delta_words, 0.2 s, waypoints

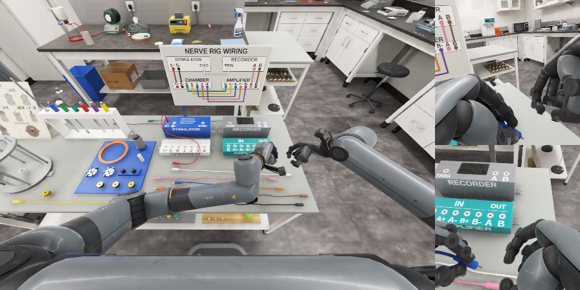R 293 519 324, -55 80 -25, 20 41 89, 9, tips 17 28 107, 25 64 109, 6 44 75, -13 41 66. L 226 511 330, 58 81 10, -16 23 -96, 1, tips 17 -39 123, 24 -56 124, 6 -57 125, -14 -43 56. Base. Head 0 52. Camera 662, 0 79 62, 100 0 0

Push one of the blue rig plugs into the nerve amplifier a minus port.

R down 8 away 6 tipaway 4 tipright 8 close 1t500500500i500500500m500500500r500500500 L left 24 down 1 away 34 tipaway 2 cw 2 tipleft 9 close 1t503481493i499509497m500511495r500500500 B500500500
